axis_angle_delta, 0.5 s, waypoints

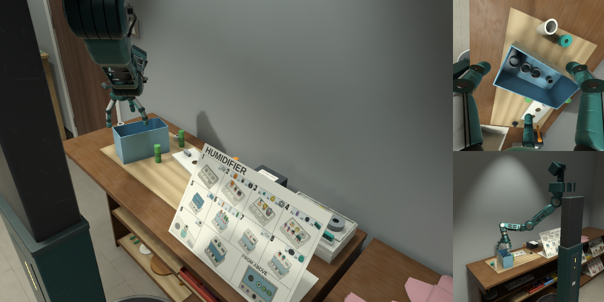R 355 416 178, 9 -2 -100, 97 -22 9, 141, tips 0 -79 153, 68 39 153, -69 40 153. Base. Camera -241 -630 752, 64 56 -52, 68 -73 5

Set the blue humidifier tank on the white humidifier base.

position: -0.1 -0.2 -1.7; rotation: -0.36 0.10 -0.93 0.3; gripper: 14.1; thumb: 0.0 0.1 0.0; index: 0.0 0.0 0.0; middle: 0.0 0.0 0.0
base: 0.0 0.0 0.1
